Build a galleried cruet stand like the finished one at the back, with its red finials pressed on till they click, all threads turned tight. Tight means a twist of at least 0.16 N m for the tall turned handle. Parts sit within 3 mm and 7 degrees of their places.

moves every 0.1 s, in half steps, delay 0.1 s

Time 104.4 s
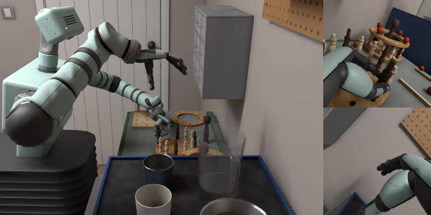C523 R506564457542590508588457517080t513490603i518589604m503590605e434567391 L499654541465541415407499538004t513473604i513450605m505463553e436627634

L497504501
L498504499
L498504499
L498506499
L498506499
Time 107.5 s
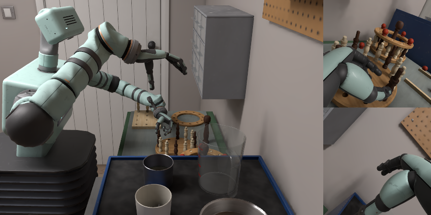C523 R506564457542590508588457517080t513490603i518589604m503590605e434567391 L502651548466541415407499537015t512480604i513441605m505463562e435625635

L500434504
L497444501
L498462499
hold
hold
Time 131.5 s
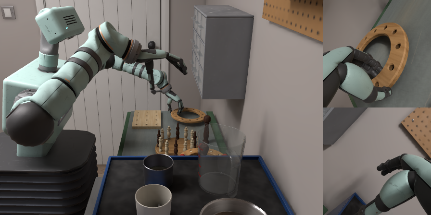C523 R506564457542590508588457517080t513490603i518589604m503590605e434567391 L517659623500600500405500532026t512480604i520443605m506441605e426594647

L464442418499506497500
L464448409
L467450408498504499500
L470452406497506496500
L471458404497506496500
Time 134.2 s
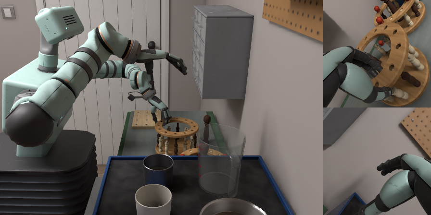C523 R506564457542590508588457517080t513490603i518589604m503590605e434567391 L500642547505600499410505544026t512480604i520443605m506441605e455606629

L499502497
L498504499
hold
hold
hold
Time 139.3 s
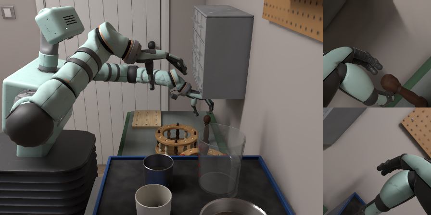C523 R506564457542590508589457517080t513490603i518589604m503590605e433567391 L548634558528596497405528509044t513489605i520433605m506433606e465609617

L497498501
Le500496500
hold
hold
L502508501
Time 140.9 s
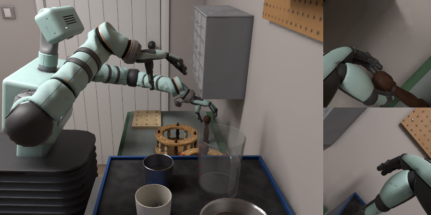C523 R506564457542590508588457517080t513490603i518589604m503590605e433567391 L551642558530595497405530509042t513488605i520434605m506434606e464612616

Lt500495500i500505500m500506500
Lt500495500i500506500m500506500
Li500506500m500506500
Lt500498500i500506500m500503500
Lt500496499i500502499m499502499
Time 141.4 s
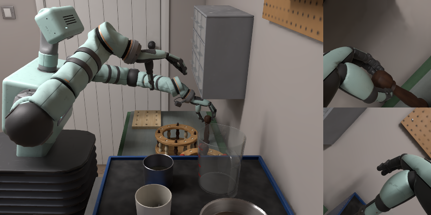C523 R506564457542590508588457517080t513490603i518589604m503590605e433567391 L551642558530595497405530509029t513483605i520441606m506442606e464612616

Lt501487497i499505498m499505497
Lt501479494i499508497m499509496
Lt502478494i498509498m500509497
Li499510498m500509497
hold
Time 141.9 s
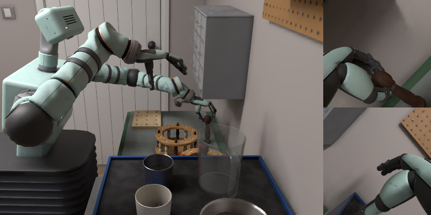C523 R506564457542590508588457517080t513490603i518589604m503590605e433567391 L551642558530595497405530509026t513481604i520442605m505443605e464612616

Lm500510497
hold
L497494501
L488484506
L475472515500498500500
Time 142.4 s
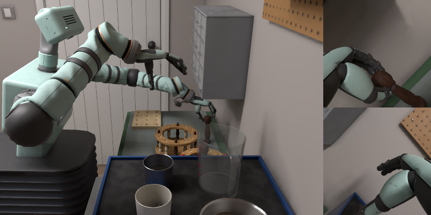C523 R506564457542590508588457517080t513490603i518589604m503590605e433567391 L551641558530595497405530509026t513481604i521443605m506443605e464612616

L454470526500496500500
L433472537500496500500
L420466541499496502500
L416452541499494502500e455460556
L427432527502492501500e469448541
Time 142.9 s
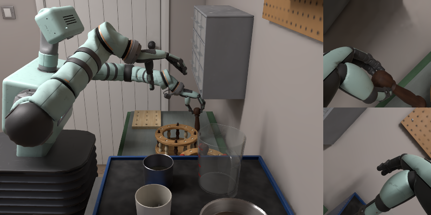C523 R506564457542590508588457517080t513490603i518589604m503590605e433567391 L536633567530595498405530505026t513481604i521443605m506443605e454606630

L442416510502490501500
L452408488499486502500
L459418465499482502500
L471448432501478503500
L479480405501474503500
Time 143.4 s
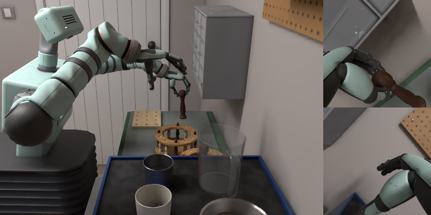C523 R506564457542590508588457517080t513490603i518589604m503590605e433567391 L522612564530595502405530492026t513481604i521443605m506443605e459594627

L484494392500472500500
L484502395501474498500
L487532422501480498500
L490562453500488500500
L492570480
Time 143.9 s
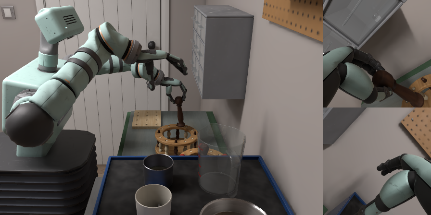C523 R506564456542590508589457517080t513490603i518589604m503590605e433567391 L518617540528595509409530472025t513481604i521443605m506444605e475591602

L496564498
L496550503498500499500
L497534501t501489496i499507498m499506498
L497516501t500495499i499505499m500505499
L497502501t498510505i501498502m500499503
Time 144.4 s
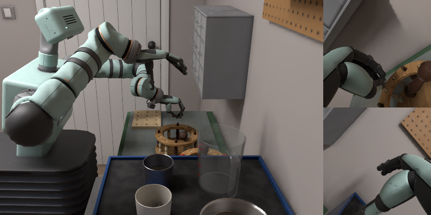C523 R506564457542590508588457517080t513490603i518589604m503590605e433567391 L517632538528595509409530471000t515461599i519453603m505454602e475599602

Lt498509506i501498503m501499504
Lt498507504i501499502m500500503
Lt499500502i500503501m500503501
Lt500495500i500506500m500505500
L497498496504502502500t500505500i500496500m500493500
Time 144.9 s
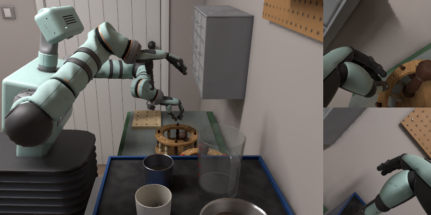C523 R506564457542590508588457517080t513490603i518589604m503590605e433567391 L517632538528596509409530471003t512469605i520452606m505455605e475599602

L500498487513508504500t500512500i500488500m500486500
L502498479523512507500t500518500i500483500m500480500
L503498475529514510500t500518500i500482500m500482500
L502500472529514510500m500488500
L502500472529516510500
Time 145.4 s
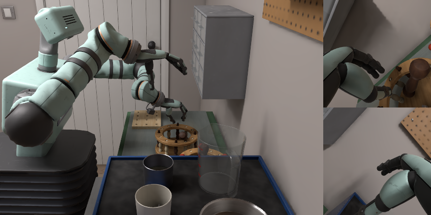C523 R506564457542590508588457517080t513490603i518589604m503590605e433567391 L518632533524594525405528485036t512485605i520436606m506436605e478597593

L501500474530516512500
L501502474528516511500
L501504474529516510500
L501504474529516510500
L501506474529516510500
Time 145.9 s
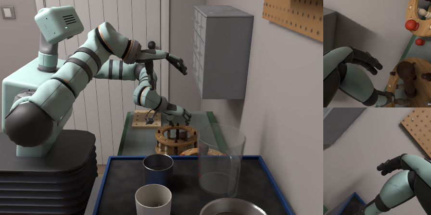C523 R506564457542590508588457517080t513490603i518589604m503590605e433567391 L519634526520586547402520507045t512489605i520432606m506432605e480596581

L501508474529516510500
L501512474529516510500
L500514473529516510500
L501512474527514509500
L502510479522512509500
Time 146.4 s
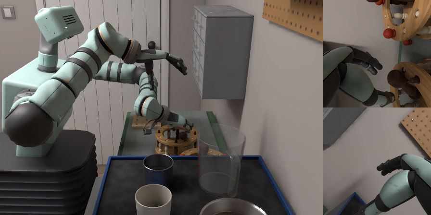C523 R506564457542590508588457517080t513490603i518589604m503590605e433567391 L520637519522571567403506525045t512489605i520432606m506432605e480597568

L498508486515508505500
hold
L496498503502502501500
hold
hold
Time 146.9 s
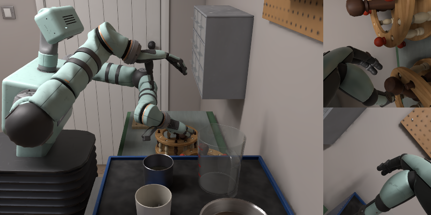C523 R506564457542590508588457517080t513490603i518589604m503590605e434567391 L521639516523565573405500530045t512489605i520432606m506432605e480598565

L499504511
L502512519501500498500
L503514521
L503514521
L504512520
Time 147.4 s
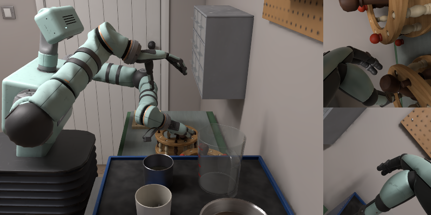C523 R506564457542590508588457517080t513490603i518589604m503590605e434567391 L522642520523564573405500530045t512489605i520432606m506432605e480600569

L503510517
L499504511
hold
hold
Lt500496500i500503500m500503500
Lt500494500i500505500m500505500
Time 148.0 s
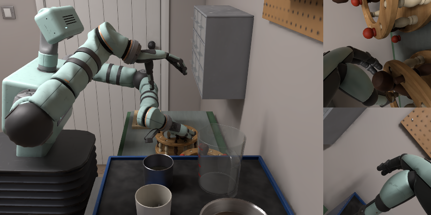C523 R506564457542590508588457517080t513490603i518589604m503590605e433567391 L523644523523564573405500530044t512489605i520432606m505433605e480601571

Li500506500m500505500
Lt500495500i500506500m500505500
Lt500496500i500507500m500505500
Lt500496500i500507500m500505500
Lt500496500i500507500m500505500
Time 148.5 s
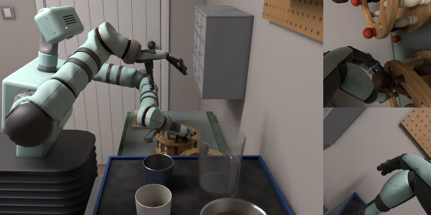C523 R506564457542590508588457517080t513490603i518589604m503590605e433567391 L523644523523564573405500530029t513482605i520441606m505440605e480601570

Lt500501500i500502499m500505500
Lm500505500
Lt501494499i499505499m500502499
Lt501485497i499509498m500503498
Lt501481496i499510498m500504498
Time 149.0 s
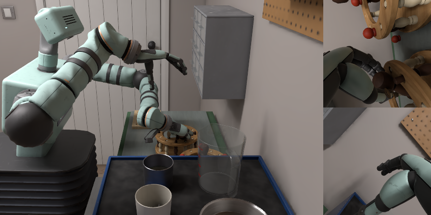C523 R506564457542590508588457517080t513490603i518589604m503590605e433567391 L523644523523564573405500530026t512483605i520444606m505444605e480601570

Lm500505498
Lt502484496
Li498510497
hold
hold
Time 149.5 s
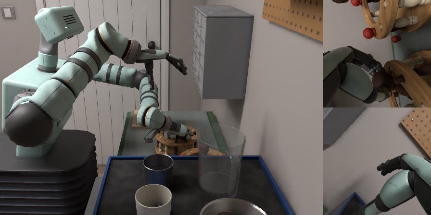C523 R506564457542590508588457517080t513490603i518589604m503590605e433567391 L523644523523564573405500530025t512481604i521444606m506444605e480601571

L496488503496496500500
L496478503490492497500
L496474505486488497500
L497474505486484497500
L497472507484484497500
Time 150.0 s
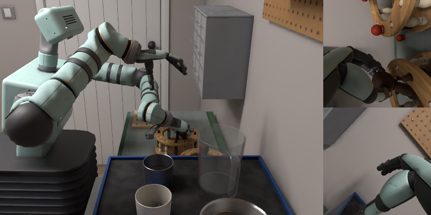C523 R506564457542590508588457517080t513490603i518589604m503590605e433567391 L522640523518571568402504522025t512481604i521444606m506444605e480599571

L497472507482482496500
L495474511479480497500
L494474513479480497500e503472512
L494474513478478496500e503460512
L495476515478476496500e501466516
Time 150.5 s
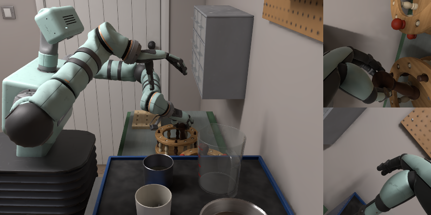C523 R506564457542590508588457517080t513490603i518589604m503590605e434567391 L521634525509583556400509502025t512481604i521444606m506444605e481591575

L493480519475476497500t503484496i498511497m499506498
L492484521475476497500
L492486521476476495500
L492488521476476495500
L493492523477476498500
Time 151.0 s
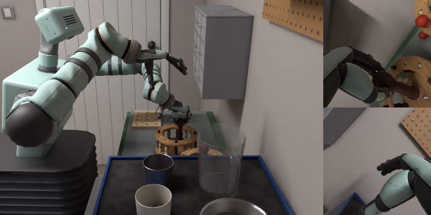C523 R506564457542590508588457517080t513490603i518589604m503590605e434567391 L520631529501593536403510476025t513481604i520444606m505444605e480585582

L492494525477478498500
L490496524478478496500
L491498522478478496500
L491498522479480497500
L491500522481482498500
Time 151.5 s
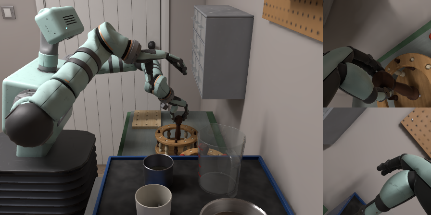C523 R506564457542590508588457517080t513490603i518589604m503590605e433567391 L518631535499599515411506455025t513481604i520444606m505444605e479584591

L492500521483484498500
L493502519484484497500e493514523
L495502515487486498500
L496500513489490499500
L496500509494494499500
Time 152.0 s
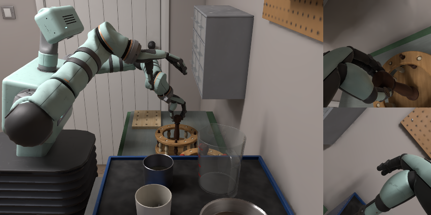C523 R506564457543590508588457517080t513490603i518589604m503590605e433567391 L517632539499600501418500443025t513481604i520444606m505444605e477585597

hold
L497496501
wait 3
L499496502
L503498499
hold
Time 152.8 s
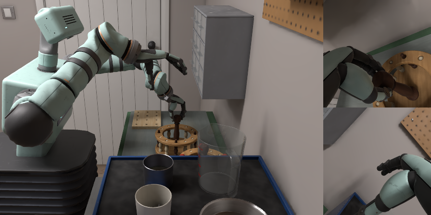C523 R506564457542590508588457517080t513490603i518589604m503590605e433567391 L517632539500600500418500442025t513481604i520444606m505444605e477585597

L498500499
L497502501
L498502504
L498504504
L497506501
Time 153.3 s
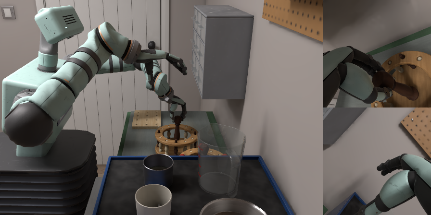C523 R506564457542590508588457517080t513490603i518589604m503590605e433567391 L518633539500600500418500442025t513481604i520444606m505444605e477586597

L497506501t501484496m500505498
L497504501
L497502501
hold
Lt502483496i498512497
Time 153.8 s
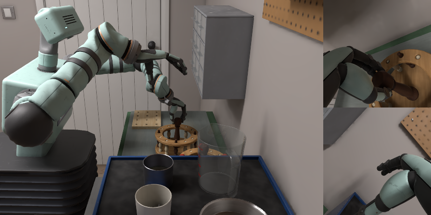C523 R506564457542590508588457517080t513490603i518589604m503590605e433567391 L518636539500600500418500442025t512482604i520444606m505444605e477587597

hold
hold
L497498501498546499500
L497498501498594499500
L496498503500608500500t502482495i498513496
L496498503500610500500t502480494i498514495m500506498
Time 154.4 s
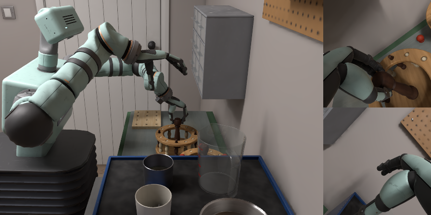C523 R506564457542590508588457517080t513490603i518589604m503590605e433567391 L518636538499600500400499493025t513481605i520444606m505444605e472598608

L497498501498610499500t501479494m500507498
L496498500498610499500i498515495
L496498500498610499500
L497498501498610499500t501484496i499511496m500505498
L496498503498610499500t501495499i500504499m500502499e510522478
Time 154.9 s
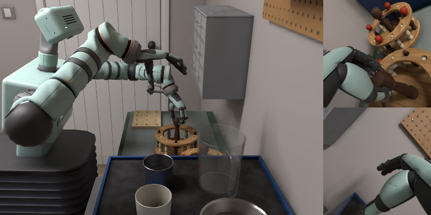C523 R506564457542590508588457517080t513490603i518589604m503590605e433567390 L518636538500600500444499583025t512481604i520444606m505444605e465606617

L497498501498604499500t500501500i500499500m500499500
L497498501498572499500i499499500m500499500
L497496501500530500500t500502500i499498500m500498500
L497496501502470501500t500502500i500498500m500497500
L496498503502416501500t500505500i500494500m500494500
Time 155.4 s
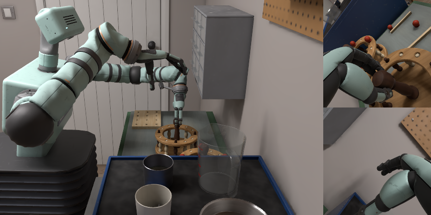C523 R506564457542590508589457517080t513490603i518589604m503590605e433567391 L518636538500600500483499599030t512483604i520441606m505442605e467607613

L496498503500394500500t500504500e480488532
L499496502498392499500t500501500i500496500
L500496500498392499500
L500498500498390499500i500500499
L500496500500390500500
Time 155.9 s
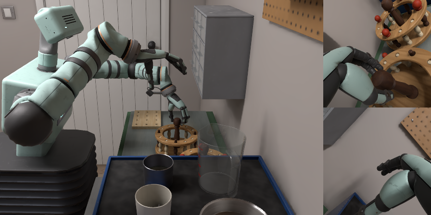C523 R506564457542590508588457517080t513490603i518589604m503590605e433567391 L518636538500600500407500537037t512486604i520436606m505437605e467601616

L499496502500390500500t500496500i500504500m500503500
L497496501500390500500t500495500i500505500m500505500
L497496501501398498500t500495500
L497494501503428499500t501500500i500505500m500505500
L499494502502462501500i500505500m500505500
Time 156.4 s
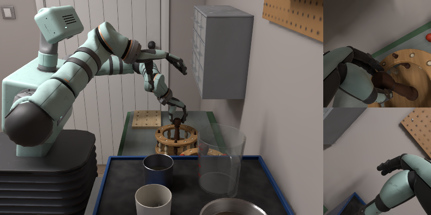C523 R506564457542590508588457517080t513490603i518589604m503590605e433567391 L518636539501600499414500449030t512484605i520441605m505441605e476589599

L498496504502492501500i500505500m500505500
L496498503500516500500i500505500m500505500
L497498501499552502500i500501500m500501500
L497498501499588502500t500490499i499504499m500503499
L496498500500604500500t500483497i499507498m500506497
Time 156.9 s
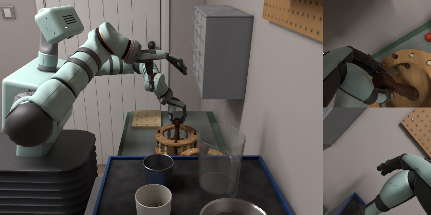C523 R506564457542590508588457517080t513490603i518589604m503590605e433567391 L518636539499600500402499478027t513484605i520445606m505445606e473595606

L496498498500606500500t501478494i498510496m500510495
L498498499498606499500
L497498501498608499500t501479494i498513496m500512495e469538536
L497496501498608499500t500479494m500511496
L497496501498606499500t500485496i499510498m500509497
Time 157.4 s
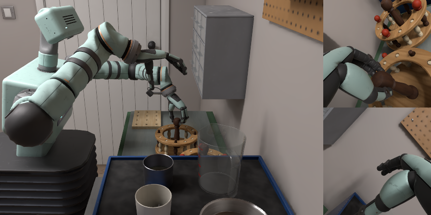C523 R506564457542590508589457517080t513490603i518589604m503590605e433567391 L518636538499600501430499571024t513482604i520445605m505445605e465605617

L497496501498606499500t500495499i499503499m500503499
L497496501498600499500t500501500i499499500m500499500
L497496501498570499500t500501500i499498500
L497496501497530501500t499502500i500498500m500498500
L497496501499470502500t499502500i500498500m500498500
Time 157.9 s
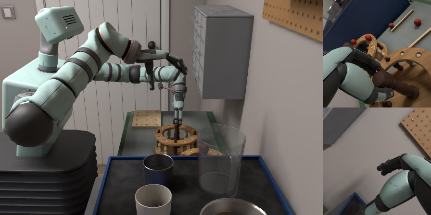C523 R506564457542590508589457517080t513490603i518589604m503590605e433567391 L518636538500600500494500600029t514484605i520442606m505443606e468607612

L499496502502416501500t499504500i500496500m500496500e481496531
L498498504500394500500
L497498501498392499500t500501500i500497500m500495500
L498496499500392500500t500499500
L500496500500390500500t500498500i500498500
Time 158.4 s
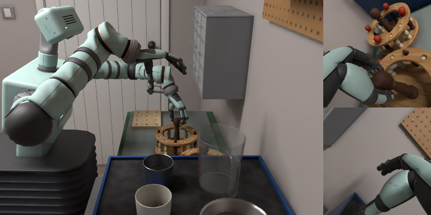C523 R505564457543590508588457517080t513490603i518589604m503590605e433567391 L517636538499600500417499555037t513487605i520438606m505438606e466602617

L500496500498390499500
L499496502500390500500t499496500i500504500m500504500
L497496501500390500500t499494500i500506500m500506500
L497496501501398498500t500499500i500507500
L499496502503428499500i500507500m500506500
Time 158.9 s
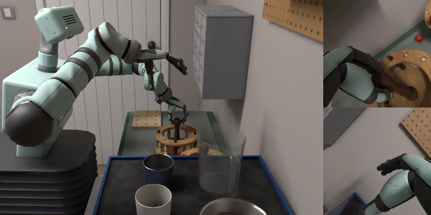C523 R506564457542590508588457517080t513490603i518589604m503590605e433567391 L518636539500600499409500458029t512484605i520442606m505442606e476591602

L499494502502462501500i500507500m500506500
L498496504502490501500i500507500m500506500e503502488
L496496503500516500500t500494499i500503499m500502499
L496498500499554502500t501486497i499505497m500504497
L496498500499588502500t501478495i499508496m499507496
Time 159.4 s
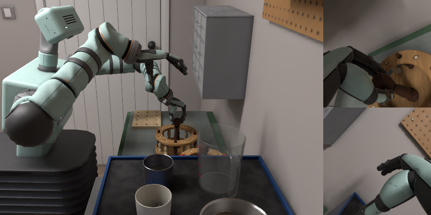C523 R506564457542590508588457517080t513490603i518589604m503590605e433567391 L518636538500600500408500461026t513484604i520446606m506445606e475592602

L497498501500602500500t501478494i498510496m499510495
L497498501501606498500i498511497
L496496503498608499500t500480495m500510496
L498496504498608499500i499512497
L499498502498606499500t499480495
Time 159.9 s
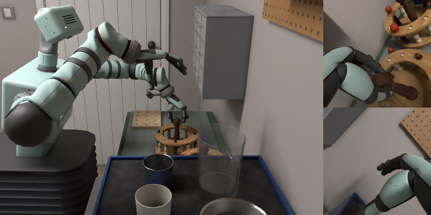C523 R506564457543590508588457517080t513490603i518589604m503590605e433567390 L517636538499600501417499556024t514482604i520446606m505445605e466604617

L499498502498606499500t499485496i499509497m500507497
L499496502498606499500t500495499i499502499m500502499
L499496502498600499500t500501500i499499500m500499500
L500496500497572501500i499498500m500498500
L498496499497538501500t499501500i499498500m500498500
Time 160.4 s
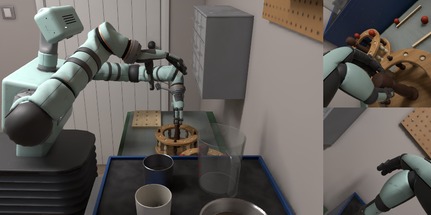C523 R506564457542590508588457517080t513490603i518589604m503590605e433567391 L517636538500600500491500600028t515485605i520444606m505444605e468607613

L498496499500516500500t499501500i499497500m500497500
Lt499503500i500494500m500494500
Lt498503500i500493500m500494500
hold
L497496501500492500500t499499500
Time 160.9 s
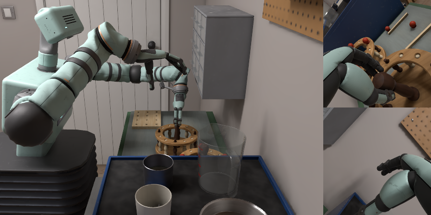C523 R506564457542590508588457517080t513490603i518589604m503590605e433567391 L518636538500600500498500600038t513488605i520437606m505437605e469607611

L496496503500454500500t500497500e485506522
L498496504500412500500t500497500
L496496503500394500500
L496496503498392499500
L499496502498392499500e509480495
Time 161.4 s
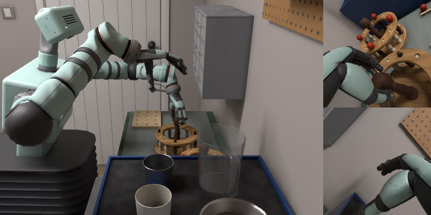C523 R505564457543590508588457517080t513490603i518589604m503590605e433567391 L517636539500600501430499571036t513485605i520436606m505437605e465603619

L500496500500390500500
L500496500500390500500
L499494502500390500500t500497500i500504500m500502500
L499496502500390500500t500495500i500506500m500505500
L499496502501396498500
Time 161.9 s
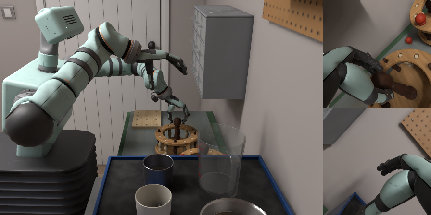C523 R506564457542590508589457517080t513490603i518589604m503590605e434567391 L518636539499600499403499476032t513483605i520439606m505438605e474594606

L497494501503428499500t500495500i500506500m500505500
L497494501503464499500t499500500i500506500m500502500
L496496503502492501500t500499500i500502500m500501500
L498496504500514500500t501491498i500504498m500504498
L497498501499552502500t502484496i499507497m500507497
